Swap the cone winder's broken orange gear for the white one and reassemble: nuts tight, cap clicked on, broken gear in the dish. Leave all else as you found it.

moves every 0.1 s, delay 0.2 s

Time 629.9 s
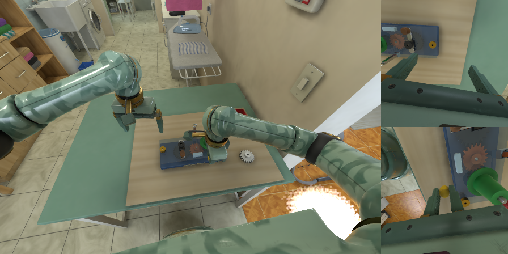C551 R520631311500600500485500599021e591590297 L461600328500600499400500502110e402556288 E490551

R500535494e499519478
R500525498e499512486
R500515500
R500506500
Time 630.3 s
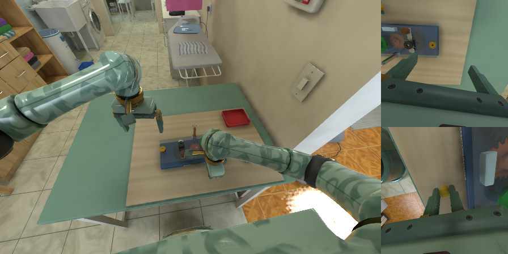C551 R521647307500600500484500599021e590598288 L461600328500600500400500502110e402556288 E490551

hold
hold
R500501499500500500525
hold
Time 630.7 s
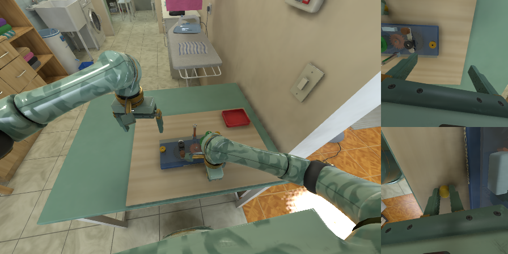C551 R521649308500600500484500599020e590599287 L461599328500600500400500502110e402556288 E490551

hold
R500499500
R500492500
R500480500
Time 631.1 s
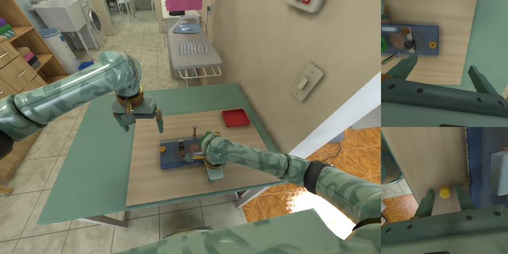C551 R521650307500600500484500599045e590599287 L461599328500600499400500502110e402556288 E490551

R500467501
R500456503
R500451507
R500451511
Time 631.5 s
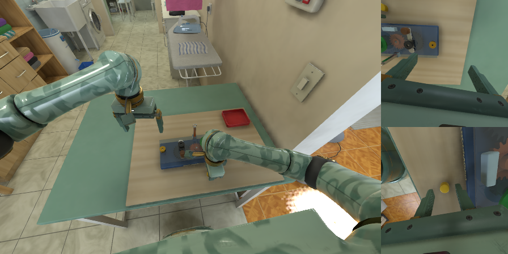C551 R520640308500600500485500599045e591593293 L461599328500600500400500502110e402556288 E490551

R500453518e497467528
R499456524e496469525
R498461531e494471522
R498466537e493474519
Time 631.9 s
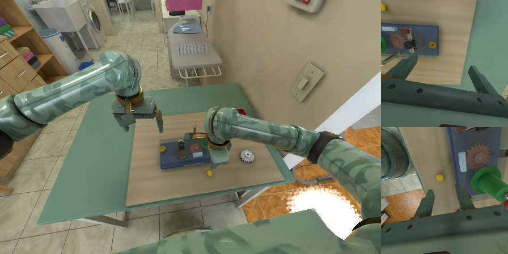C551 R520622312500600500485500599045e591583302 L461600328500600499400500502110e402556288 E490551

R498477540e491483513
R498491538e489495507
R499509529
R500526516
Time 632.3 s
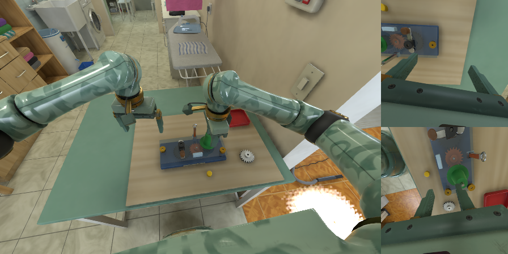C551 R519608329500600499485501599045e586573311 L461600328500600500400500502110e402556288 E490551

R500532505
R500527500
R500517499
hold
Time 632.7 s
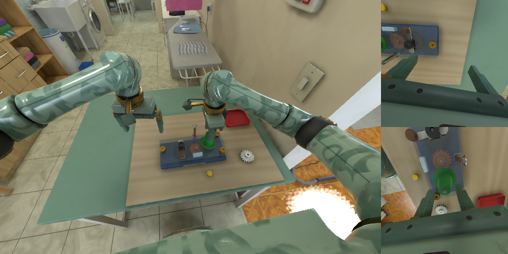C551 R519616335500600499485501599045e584579308 L461600328500600499400500502110e402556288 E490551

hold
hold
hold
R500500499500500500481
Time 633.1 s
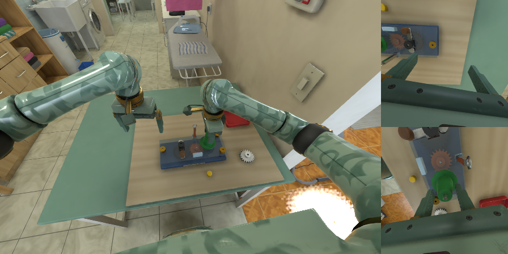C551 R519621335500600500485500599045e584582306 L461600328500600499400500502110e402556288 E490551

hold
hold
hold
R500494499500500500494
R500485499
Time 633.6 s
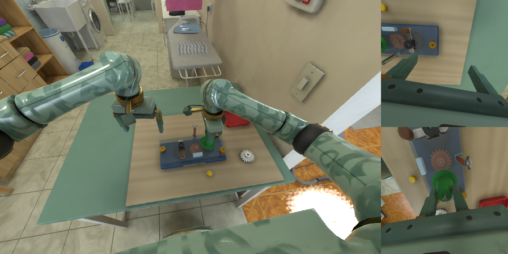C551 R519621335500600500485500599031e584582306 L461600328500600499400500502110e402556288 E490551

R500473499e502483510
R500462499e502473515
R500454499e503465517
R500451499
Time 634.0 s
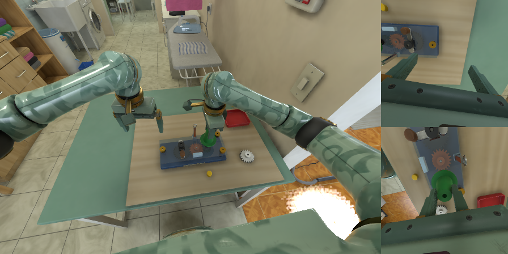C551 R519613335500600500485500599031e584578308 L461600328500600499400500502110e402556288 E490551

R500462508
R501483524
R501504538e489499504
R500519544
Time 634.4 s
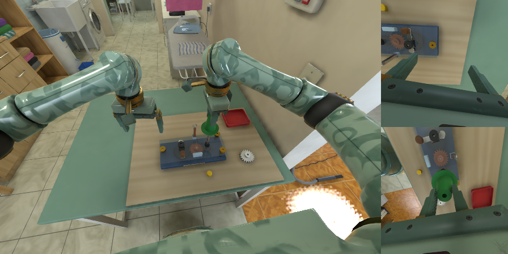C551 R519596338500600500485500599031e585564315 L461600328500600500400500502110e402556289 E490551

R500531541
R501540535
R502546528
R501551520
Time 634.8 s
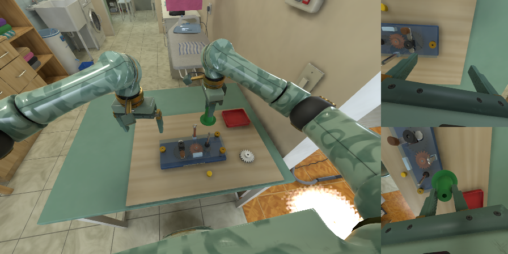C551 R519606355500600499485501599031e579567316 L461600328500600500400500502110e402556288 E490551

R501551513
R501548507
R501538503
R500526501
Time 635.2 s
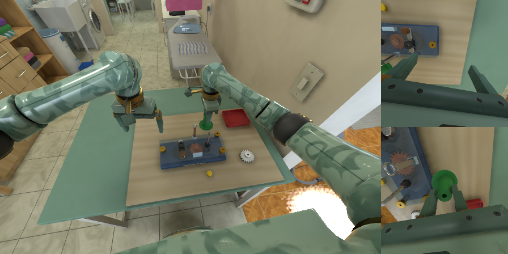C551 R520628363500600499485501599031e570580311 L461600328500600500400500502110e402556288 E490551

R500514500
R500506499
hold
hold
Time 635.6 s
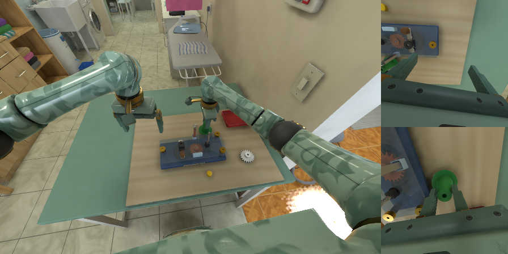C551 R520635363500600500484500599031e569583309 L461600328500600499400500502110e402556288 E490551

R501500499500500500510 L500499499500500500460
R501500499500500500509 L500499499500500500460
L500500499500500500460
R500499500 L501500500500500500467
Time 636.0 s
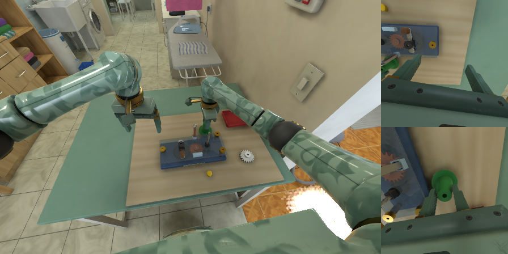C551 R520636363500600500484500599040e569583309 L461600328500600499400500502070e402556288 E490551

hold
hold
R500498499500501500500 L501500499
R500488499500503500500 L509506500500502500500
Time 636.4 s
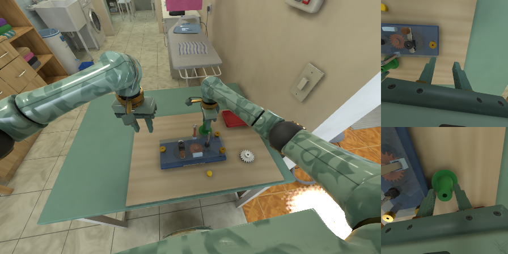C551 R520636363500600500484500599040e569583309 L461600328500600499400500502037e402556288 E490551

R501477499500508500500 L518513501500505500500
R504478495500525500500 L528521502500507500500
R508486490500542500500 L534526502501508500500
R511494486500551500500e517503496 L538528502501509500500
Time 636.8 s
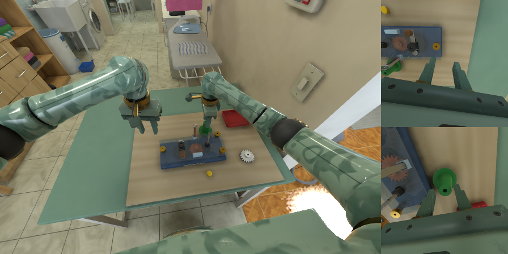C551 R520629362500600500501500600040e571581310 L468605329500600499400500508037e408560290 E490551

R512497484500554501500e518503494 L538527502501509500500
R512500484499554501500e520502494 L536526503500508500500
R512501484499554501500e520499495 L533524503501508500500
R512503484499554500500e519499494 L526520501501506499500
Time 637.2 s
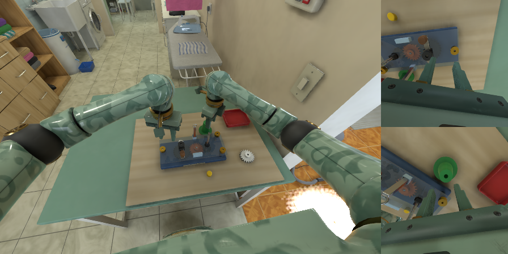C551 R525627356500600501569499572040e579582308 L483616330500600499402500520037e422568293 E490551

R511502484500553500500e519498494 L518513501501504499500
R510502484500551501500e518498494 L509506500
R510503486499546501500e516499494 L504501500500501500500
R507501492499529501500
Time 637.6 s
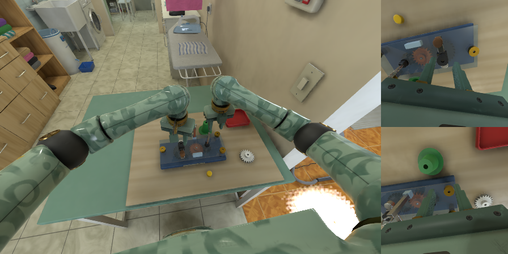C551 R530628350500600501600500504040e587581306 L491622331500600500404500527037e430573293 E490551

R502501497500511500500
R499500499
hold
R500500499 L500501500
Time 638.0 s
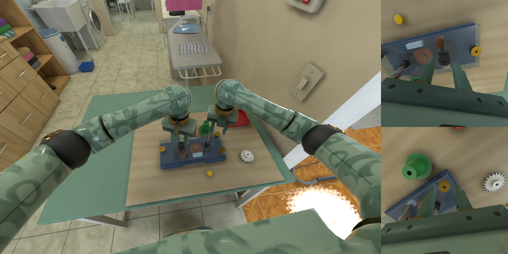C551 R531629348500600500598500478040e590581305 L491622331500600500404500527037e431573293 E490551

R500507500 L500508501
R500514500 L500516501
R499515500 L500518501
R500512500500500500500 L500514500
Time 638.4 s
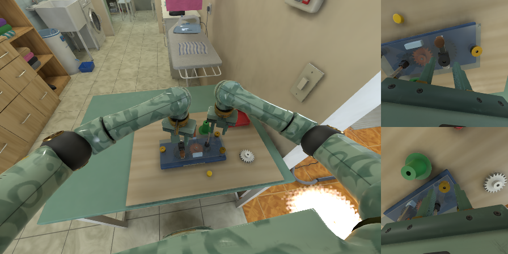C551 R531632348500600500598500479040e589582304 L491626331500600500404500527037e431574292 E490551

R500507499 L500507499
hold
L500500500
R500499500
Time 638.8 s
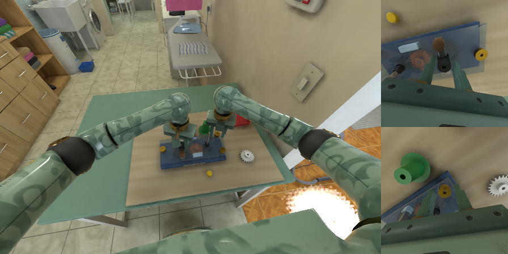C551 R531635348500600500598500479040e588584303 L491629332500600500404500527037e432577291 E490551

R500499500500500500460 L500500500501500500463
hold
L500499500500500500500
hold
R499499500500497500500 L500499500500497500500
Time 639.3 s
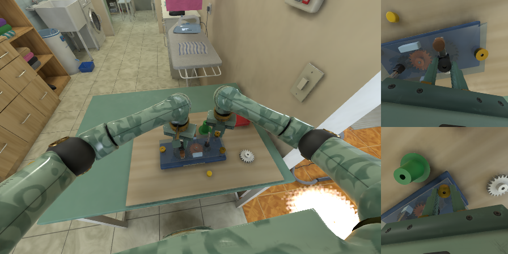C551 R531635348500600500598500479024e588584303 L491630332500600500404500527027e432577291 E490551

R499499500500478500500 L500499500500478500500
R500499500500458500500 L500499500501457500500
R500499500500447500500 L500499500501447501500
R500499500500444499500 L500499500500445501500
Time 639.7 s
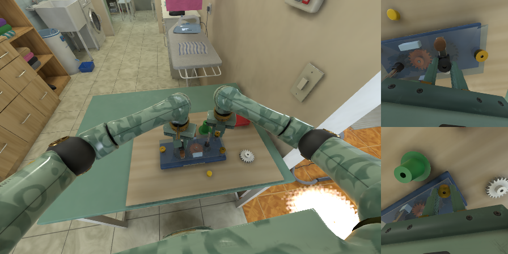C551 R531635348500600500600500499024e588584303 L491630332500600500400500507027e431576292 E490551

R500499500500444499500e497504498 L499499500500444501500
R500499500500445499500 L499499500500445501500
R499499500501445499500 L499499500500445502500
R499499501501445499500 L499499500500445502500e501496502
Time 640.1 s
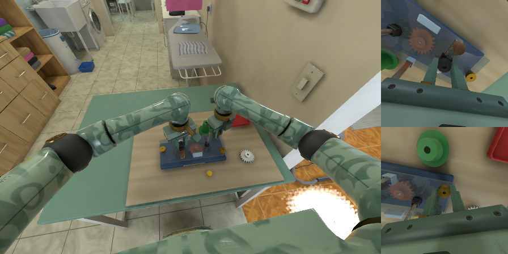C551 R532635348500600500571500570024e588585302 L491630332501600500425501434027e430574292 E490551

R499499501501445499500 L499499500500445502500
R499499500501445499500 L499499500500445502500
R499499500501445499500e497504498 L499499500499445501500
R499499500501445500500 L499499500500445501500
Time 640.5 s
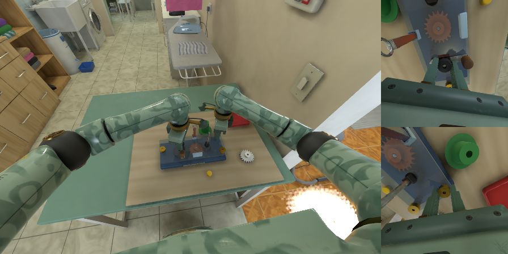C551 R532635348500600500500500600024e588586302 L491630332500600501494501400027e430572293 E490551

R499499500500445500500 L499499500500445501500
R499499500500445500500 L499498500499445501500
R499499500500445500500 L499498500500445501500
R499499500501445500500e497504498 L499498500500445501500
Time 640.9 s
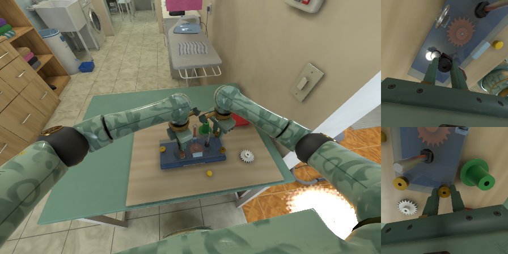C551 R532635348500600500428500570024e587587302 L491630332500600500567500426027e430569294 E490551

R499499500501445499500 L499498500500445501500
R499499500501445499500 L499498500500445501500e500496502
R499499500500445499500 L499498500500445501500
R499499499500445499500 L499498500500445501500
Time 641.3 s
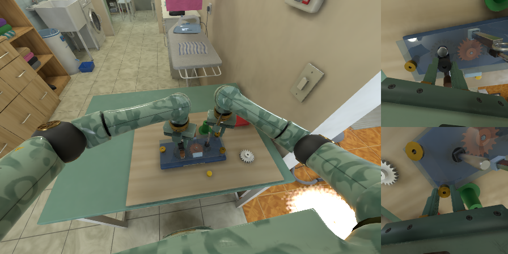C551 R531635349500600500400500498024e586588301 L491630332500600500600500496027e430567295 E490551

R499499499500445499500 L499498500500445501500
R499499499500448499500e497503498 L499498501500448501500
R499499499500467499500 L499498501500467501500
R499499500500487500500 L499498501500487501500
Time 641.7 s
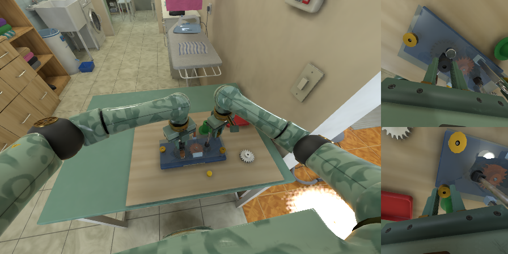C551 R531635348500600500424500435024e586588301 L491630331501600500580499561027e429565296 E490551

hold
hold
L500500500500500500500
hold
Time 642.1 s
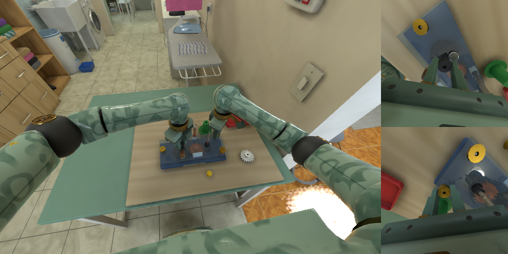C551 R531635348500600500447500415024e585589301 L491630332501600500558499582027e429564296 E490551

hold
hold
L500500500500500500500
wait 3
R500499500500501500510 L500500500500500500510
R500499500500501500509 L500500500500500500509
hold
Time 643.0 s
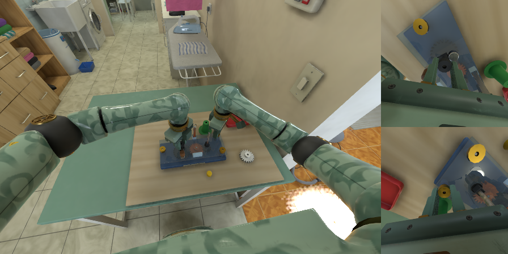C551 R531635348500600499447499415024e585589301 L491630332501600500557499582027e429564296 E490551

L500500499500501500500
hold
R500500499501514500500 L500499499499515501500
R500500499500535500500 L500498500499536501500
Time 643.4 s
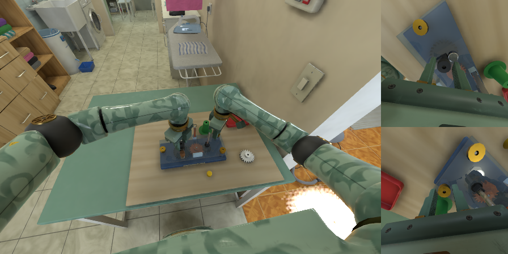C551 R531635348500600499446499416033e585589301 L491630332501600500557499582036e429564296 E490551

R500500499500550500500 L500498500500551500500
R500499500500554500500 L500499499500555499500
R500499500500554501500e500500500 L500500499500555500500
R500499500500555501500 L500500499500555500500
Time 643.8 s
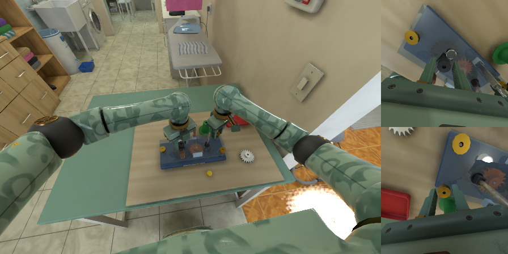C551 R531635348500600500412500453033e586588301 L491629332500600500591500541036e429566296 E490551

R500500499500556500500 L500500500500555500500
R500499499500555500500 L500499500500554499500
R500499499500555501500 L500500499500555499500
R500500499500554501500e500500500 L500500499500555500500
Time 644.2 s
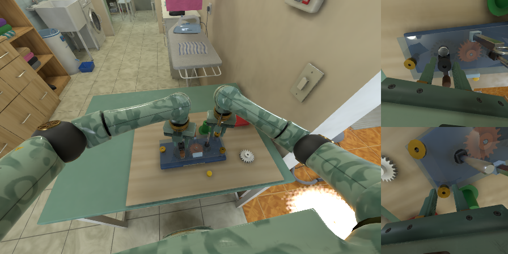C551 R531635348500600500405500530033e586587302 L491629332500600500593500464036e430568295 E490551

R500500500500554500500 L500500499500555500500
R500500500500555500500 L500499499500555500500
R500499499500556500500 L500500499499555499500
R501499499500555501500e501499501 L500500500499555499500
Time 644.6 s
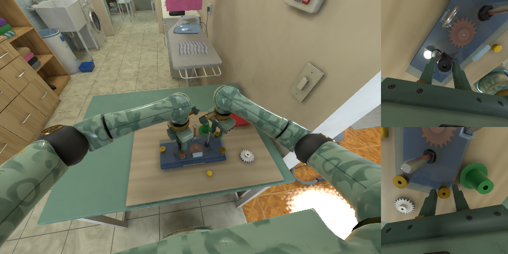C551 R531635348500600500445500584033e586587302 L491629332500600500549500413036e430570294 E490551

R501499500500555501500 L501500500500555499500
R500500500500555501500 L500500499501555500500
R500499499500555500500 L500499499500555499500
R500500499500555500500e500499501 L500499499500555499500
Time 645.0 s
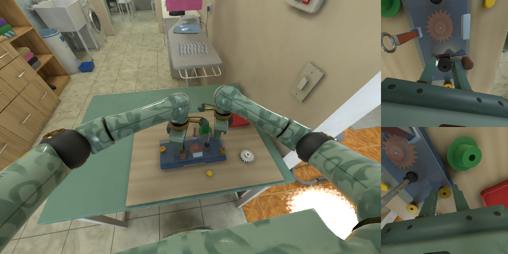C551 R531635348500600500532500595033e587585302 L491630332500600500463500407036e431573293 E490551

R500499499500555501500 L500500499500555499500
R500500499500555501500 L500500500500555500500
R500499500500554501500 L500499500500555500500
R500499500500554501500 L501499499500555499500
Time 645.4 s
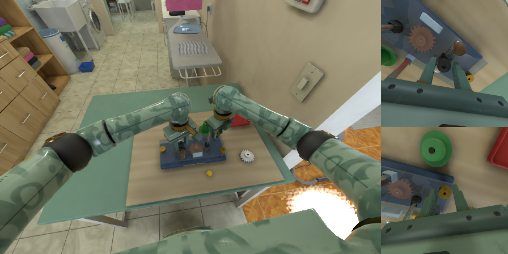C551 R531635348500600500590500544033e588584303 L491629331500600500408500462036e431575292 E490551

R500499500500541501500e500500500 L501500499500541499500
R500500499499520500500 L500500499500520499500
L500500500500505500500
R500499500500500500500
